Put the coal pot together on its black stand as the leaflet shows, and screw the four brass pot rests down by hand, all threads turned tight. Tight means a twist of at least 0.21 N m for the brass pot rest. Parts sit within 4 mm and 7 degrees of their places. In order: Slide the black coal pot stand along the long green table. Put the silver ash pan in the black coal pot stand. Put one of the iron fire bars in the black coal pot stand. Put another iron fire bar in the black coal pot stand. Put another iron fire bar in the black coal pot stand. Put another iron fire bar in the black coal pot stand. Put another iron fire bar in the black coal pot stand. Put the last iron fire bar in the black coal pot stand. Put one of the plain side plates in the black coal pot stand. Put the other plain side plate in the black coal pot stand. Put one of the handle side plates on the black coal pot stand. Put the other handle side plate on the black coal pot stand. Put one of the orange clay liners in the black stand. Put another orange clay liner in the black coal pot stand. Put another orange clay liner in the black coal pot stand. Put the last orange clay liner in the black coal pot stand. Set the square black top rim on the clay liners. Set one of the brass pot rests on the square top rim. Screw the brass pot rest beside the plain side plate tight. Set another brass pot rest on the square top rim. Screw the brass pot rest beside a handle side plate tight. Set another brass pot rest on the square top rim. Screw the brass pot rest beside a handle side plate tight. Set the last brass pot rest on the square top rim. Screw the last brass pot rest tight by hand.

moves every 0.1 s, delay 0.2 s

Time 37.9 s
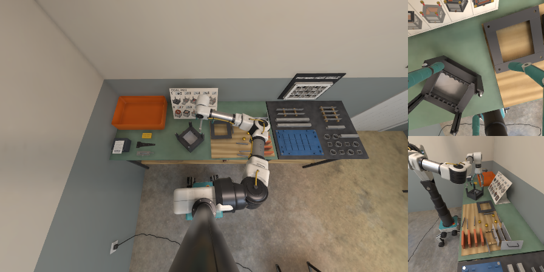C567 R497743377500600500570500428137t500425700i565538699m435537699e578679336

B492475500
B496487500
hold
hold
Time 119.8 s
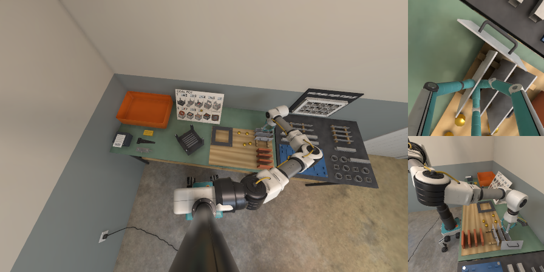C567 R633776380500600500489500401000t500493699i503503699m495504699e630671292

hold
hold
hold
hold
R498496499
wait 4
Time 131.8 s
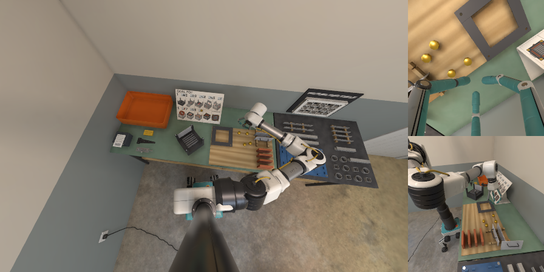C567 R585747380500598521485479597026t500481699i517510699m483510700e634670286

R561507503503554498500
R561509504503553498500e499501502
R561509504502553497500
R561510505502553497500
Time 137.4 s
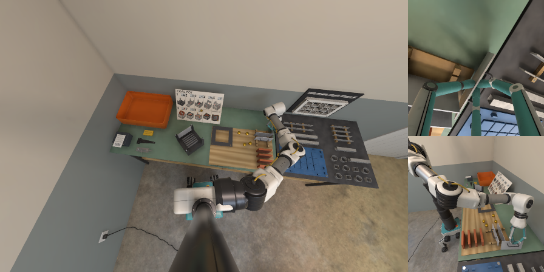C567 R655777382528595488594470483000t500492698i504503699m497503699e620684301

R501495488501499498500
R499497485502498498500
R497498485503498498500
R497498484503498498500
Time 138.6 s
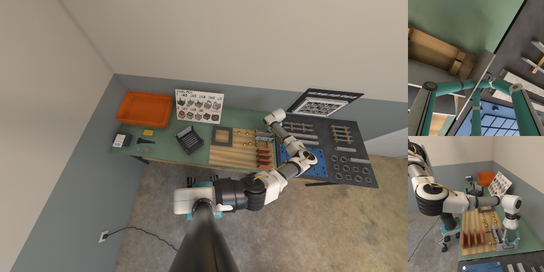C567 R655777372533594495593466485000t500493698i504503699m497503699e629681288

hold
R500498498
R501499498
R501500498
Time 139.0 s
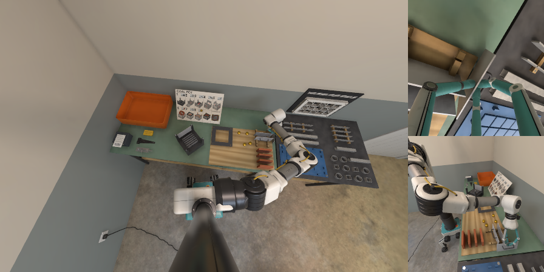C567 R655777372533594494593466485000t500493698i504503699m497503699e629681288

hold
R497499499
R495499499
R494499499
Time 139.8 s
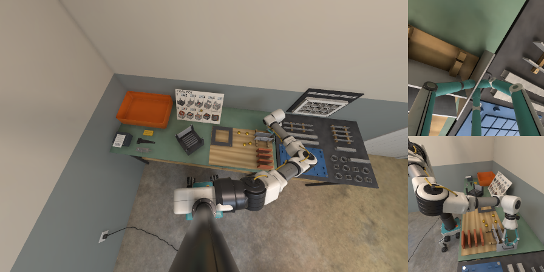C567 R654778372533594494593466485000t500493698i504503699m497503699e629681288

hold
hold
hold
R497498499
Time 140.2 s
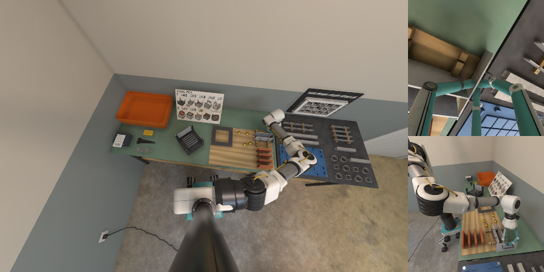C567 R654778372533594494593466485000t500493698i504503699m497503699e629681288

R496499499t500517493i478487489m523486488
R495499499t500506498i492496497m508495497
R497498499t500499500i501500500m499500500
R498498499t500499500i501501500m499501500
Rt500499500i501501500m499501500
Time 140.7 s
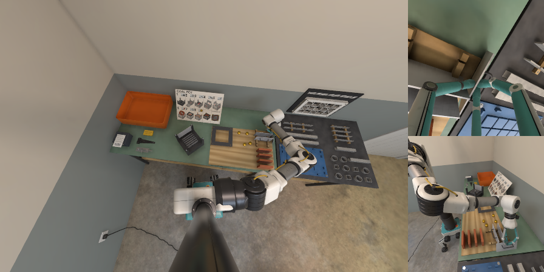C567 R653778373533594494593466485000t500491699i505503699m496503699e629681288

Rt500499499i501501499m498501499
R498497499
R497492500t500492500i508504500m491504500
R495486502t500490501i509505501m490505501e500494504
R493480503t500494501i508504501
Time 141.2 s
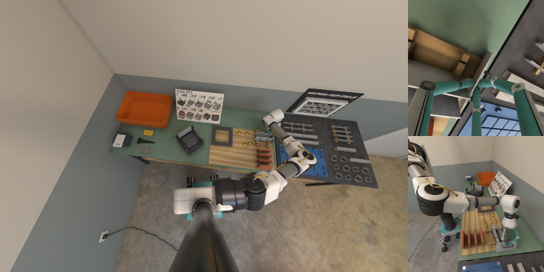C567 R653778373533594494593466485007t500489698i507505699m493505699e629681288

R491475503500499500500t500499501
R491471501500494501500
R491468499501487502500m499500500
R490467496500474505500
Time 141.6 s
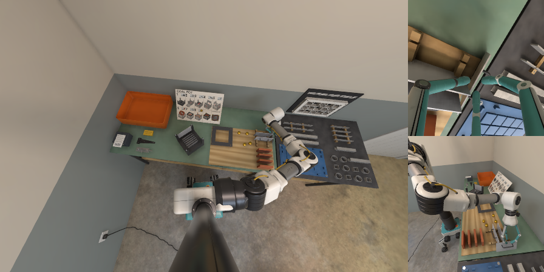C567 R650772374533594495593466486025t500481699i516509700m484510700e630678288

R487468494499463508500
R484472494498454511500
R482476494497449511500
R481482495495446511500
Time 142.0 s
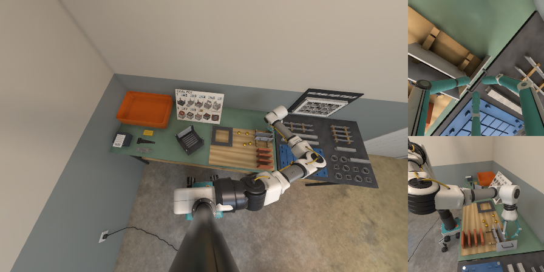C567 R647762374528596504595472514026t500481700i517510700m483510700e635670280

R481486495493444510500
R481491496491444509500
R480495497490444508500
R481502498490448506500
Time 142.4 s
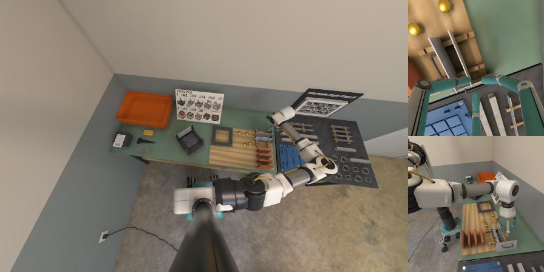C567 R640757373512599510572485568026t500481700i517510700m483510700e638666276

R482509498491454505500
R486514498493466503500
R491515498496479502500
R496511498498489500500
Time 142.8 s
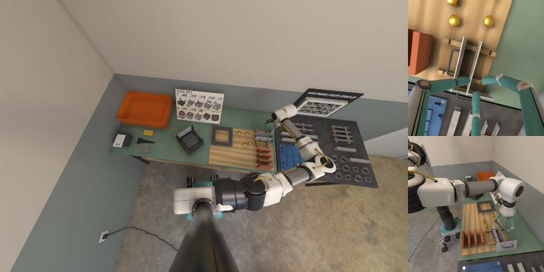C567 R634759372501600502525497597026t500481700i517510700m483510700e636668280

R498505498
hold
hold
hold
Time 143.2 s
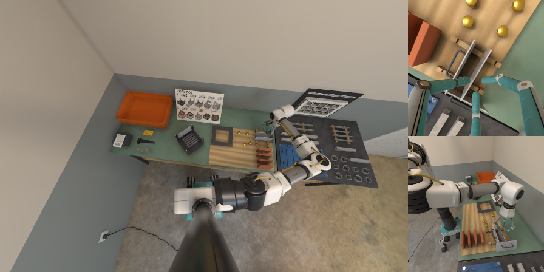C567 R632763372500600500511500599026t500481700i517510700m483510700e635670281

R499505499e498502505
R499513499e498502505
R498522499e496508507
R499527499e496509505
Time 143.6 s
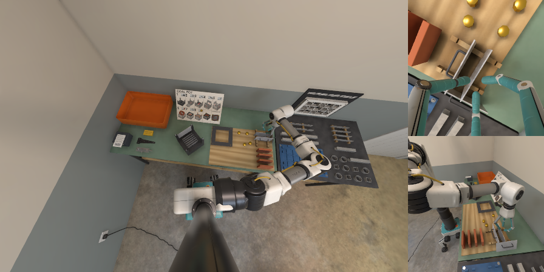C567 R632764372500600500511500599026t500481700i517510700m483510700e635670282

R499527498e495512506
R499522499
R499514499
hold
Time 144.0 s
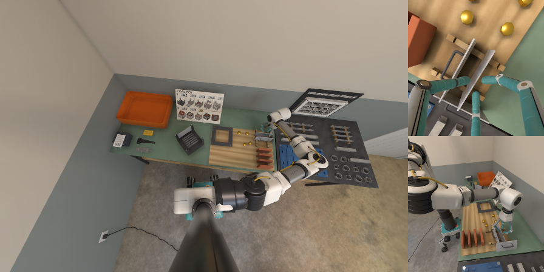C567 R632773372500600500511500599026t500481700i517510700m483510700e634673283

hold
Rt500503500i497499500m503498500
Rt500505500i496497500m505497500
Rt500505500i495497500
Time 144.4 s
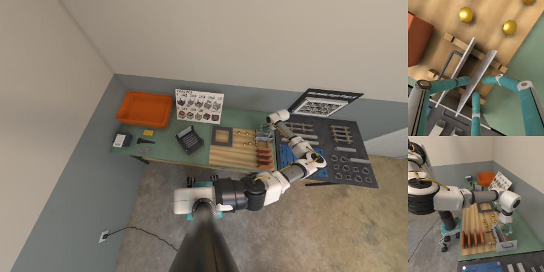C567 R632775372500600500511500599024t500482700i516509700m484509700e633674283

Rt500505500i496497500m505497500
Rt500505500i495498500m505497500
Rt500505500i495498500m505497500
Rt500505500i495497500m505497500
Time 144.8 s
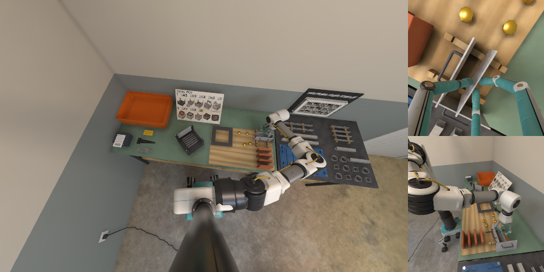C567 R632775372500600500511500599009t500489700i510506700m491505700e633674283

Rt500501500i496497500m505497500
Ri495497500m500500499
Rt500510496i490493495m510493495
R499499499t500521492i480488489m522487489
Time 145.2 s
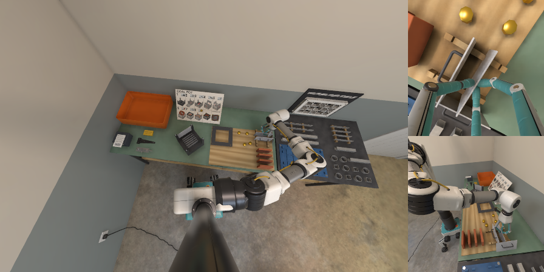C567 R632775372500600500511500599003t500490700i506504700m494504700e633674283

Rt500526488i471482482m531482483
hold
hold
Rt500523490
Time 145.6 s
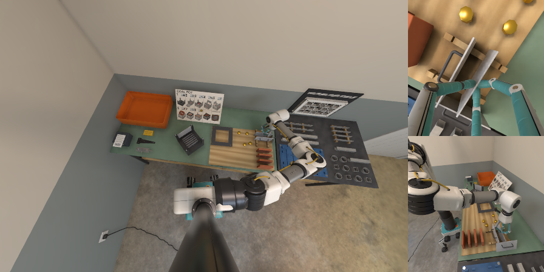C567 R632775372500600500511500599000t500494698i504504699m496504699e633674283

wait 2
R499491499
R499484499
R499471499
R498460498
R498447499
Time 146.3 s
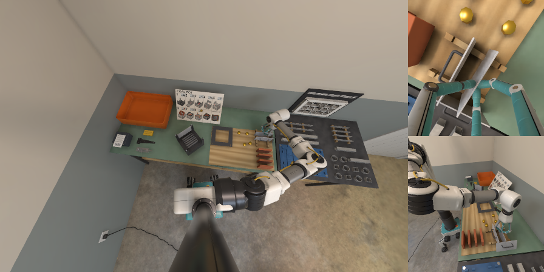C567 R632772372500600500511500599000t500494698i504504699m496504699e634672282

R498442499
R496446499
R490455499500499500500
R475463499500496500500
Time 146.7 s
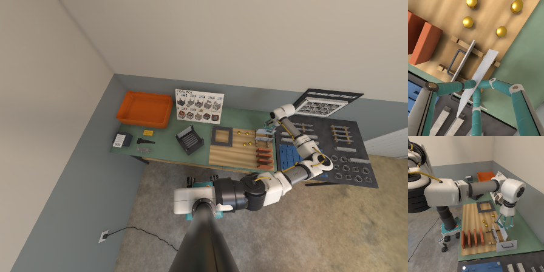C567 R632755372500600500511500599000t500494698i504504699m496504699e636667280

R459468498500494500500
R442472497500492500500
R432475496500491500500
R427478495500490500500e495502513
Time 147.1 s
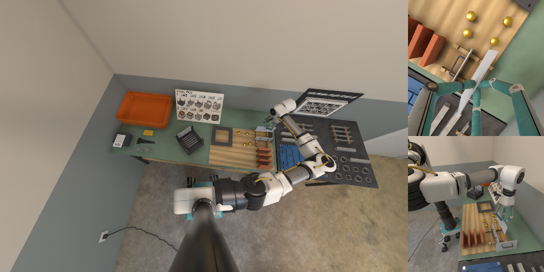C567 R621745372500600500506500600000t500494698i504504699m496504699e636665280

R426480493500489501500
R425482491500489501500
R425484490500489501500
R424485489500490500500
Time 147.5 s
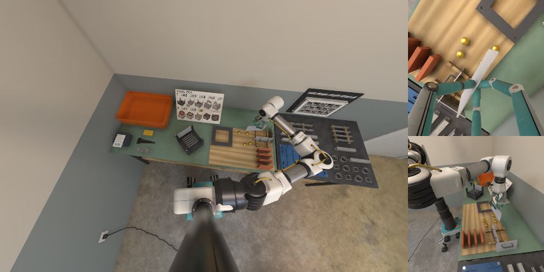C567 R598739370500600501494499600000t500494698i504504699m496504699e634666285

R424486488500490500500
R424487486500490500500
R425488485500489500500
R425489484500489501500e477511532
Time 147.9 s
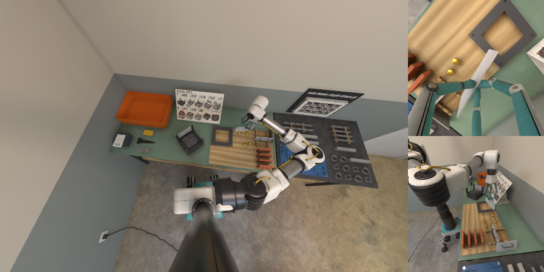C567 R573735367500600501482499598000t500494698i504504699m496504699e629670294

R425490484500489501500e474510534
R425491483500490501500e470510536
R425491482500490500500
R425493480500490500500
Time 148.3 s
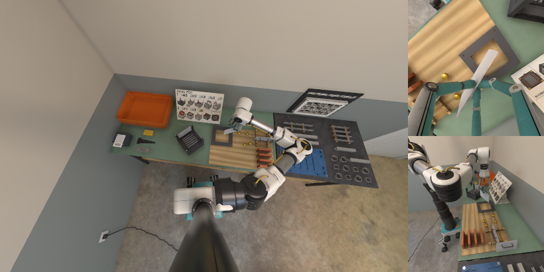C567 R549732363500600501471498596000t500494698i504504699m496504699e621675306

R425493480501489501500e461501538
R426495479500489501500e461495537
R426496478500490501500e458486538
R426499476500490501500e454490536
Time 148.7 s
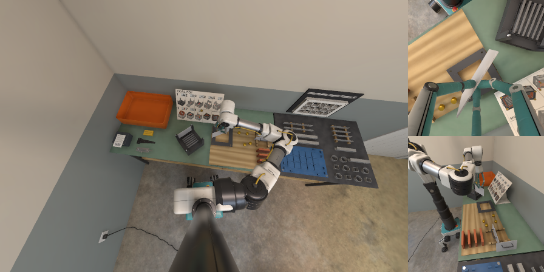C567 R525730357499600502459498591000t500494698i504504699m496504699e608676320

R427501475501490501500e449497533
R428504474501490501500e445505529
R429508474500490501500e445500527
R435513475500491501500e448495523
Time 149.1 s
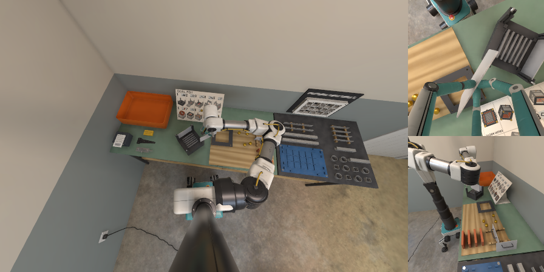C567 R502731349499600502449498586000t500494698i504504699m496504699e591675332

R444518477500492500500e455499517
R461520483e469506509
R477518489
R490512494500499501500
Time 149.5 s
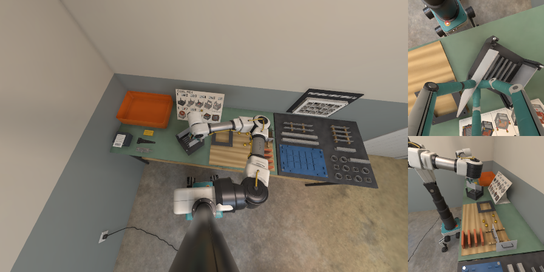C567 R484737343499600502442498581000t500494698i504504699m496504699e575675339

R496505497
hold
hold
hold
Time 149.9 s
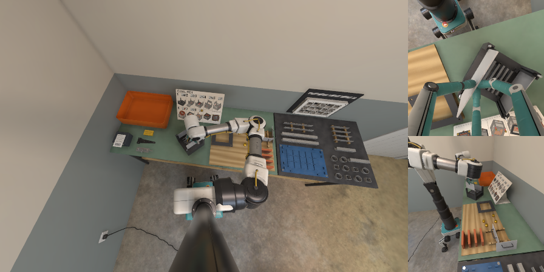C567 R481740342498600502441498581000t500494698i504504699m496504699e573677339

hold
hold
R499499499
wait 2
R499500499501500500500
R499501498
R499503498502500500500
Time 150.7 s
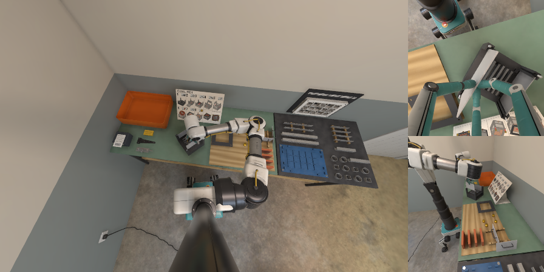C567 R481740342498600502441497581000t500494698i504504699m496504699e573677338

R499504499
R499505499
R499506499
R500506499
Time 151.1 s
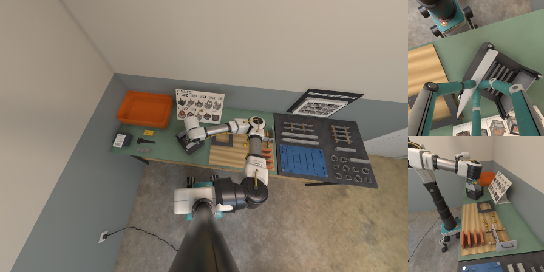C567 R481742342498600503441496581000t500494698i504504699m496504699e573678338

R499505499
R499505499
hold
hold
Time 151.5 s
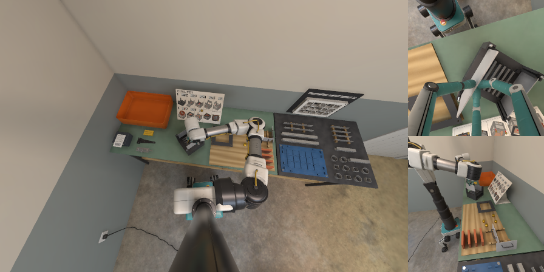C567 R481744342498600504441496581000t500494698i504504699m496504699e574679338

hold
hold
R499504498
R499511498
R499522499
